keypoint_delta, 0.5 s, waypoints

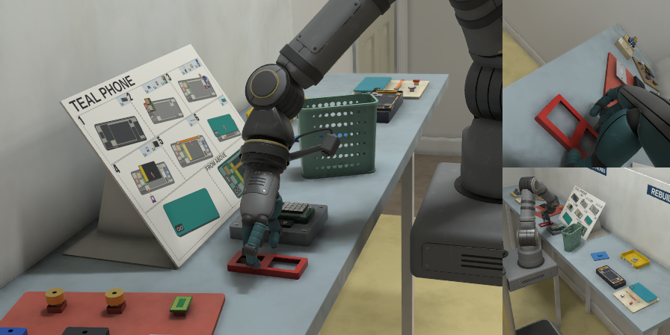R -13 427 842, 0 100 0, -37 0 -93, 32, tips 13 8 91, 13 70 91, 5 37 62. Base. Camera 440, -2 34 94, 100 7 0

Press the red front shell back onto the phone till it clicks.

R500508501498500492502500504t500505499i500495500m500500500 B500500500
